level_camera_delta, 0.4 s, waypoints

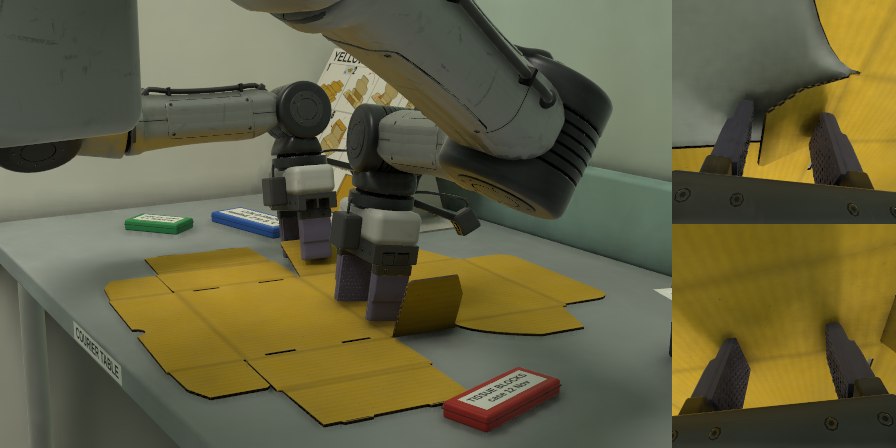R 35 319 1012, -12 99 -6, 43 0 -90, 66. L -37 312 1206, 8 98 -17, 42 -19 -89, 50. Base. Camera 336, 0 23 97, 100 0 0

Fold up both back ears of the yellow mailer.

R500508500500500500501 L509476481507500503500 B500500500
